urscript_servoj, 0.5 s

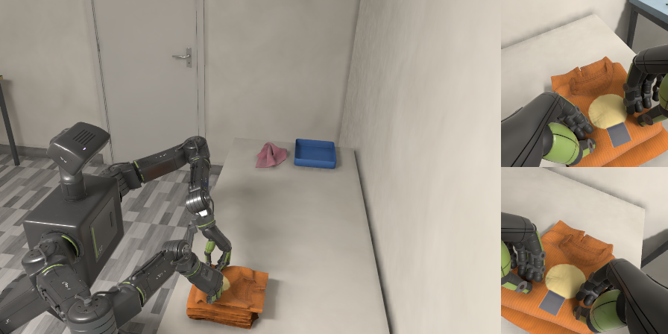R joints 105 44 -100 119 77 -63 88, 442 -71 885, -19 34 -92, 98 1 -20, 6, tips 15 36 125, 21 57 125, 4 57 125, -13 58 121, -28 60 109. L joints 107 34 -103 117 76 -62 97, 441 20 884, -19 -35 -92, -98 -1 20, 6, tips 15 -37 125, 21 -57 125, 4 -58 126, -12 -58 122, -27 -60 109. Torso joints 287. Base. Camera 656 -1022 1827, -9 88 -47, 99 12 4
servoj([1.8301, 0.7730, -1.7475, 2.0827, 1.3388, -1.0941, 1.5342]) # right
rq_move(239) # right
set_thumb([0.015, 0.036, 0.125]) # right
set_index([0.021, 0.057, 0.125]) # right
set_middle([0.004, 0.057, 0.125]) # right
set_ring([-0.013, 0.058, 0.121]) # right
set_little([-0.028, 0.060, 0.109]) # right
servoj([1.8756, 0.6015, -1.7986, 2.0371, 1.3203, -1.0746, 1.6973]) # left
rq_move(239) # left
set_thumb([0.015, -0.037, 0.125]) # left
set_index([0.021, -0.057, 0.125]) # left
set_middle([0.004, -0.058, 0.126]) # left
set_ring([-0.012, -0.058, 0.122]) # left
set_little([-0.027, -0.060, 0.109]) # left
set_torso([0.287])
set_base([0.000, 0.000, 0.0000])

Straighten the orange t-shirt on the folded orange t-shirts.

servoj([1.8014, 0.7725, -1.7583, 2.0834, 1.3050, -1.0751, 1.5358]) # right
set_thumb([0.015, 0.036, 0.124]) # right
set_index([0.021, 0.057, 0.126]) # right
set_middle([0.004, 0.058, 0.125]) # right
set_little([-0.027, 0.061, 0.109]) # right
servoj([1.8488, 0.5998, -1.8119, 2.0377, 1.2830, -1.0610, 1.7101]) # left
rq_move(240) # left
set_thumb([0.015, -0.037, 0.124]) # left
set_index([0.021, -0.058, 0.125]) # left
set_middle([0.004, -0.058, 0.125]) # left
set_base([0.000, 0.000, 0.0001])
